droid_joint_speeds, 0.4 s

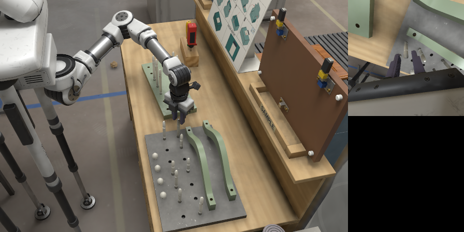R joints -47 106 89 118 76 84 72, 656 -97 132, 0 0 -100, 62 -79 0, 28. Torso joints 630. Camera 448 -966 1079, 15 68 -72, 98 -21 0

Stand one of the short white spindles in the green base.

[0.01, -0.04, 0.07, 0.02, 0.07, -0.05, -0.02, 0.75, 0.000]
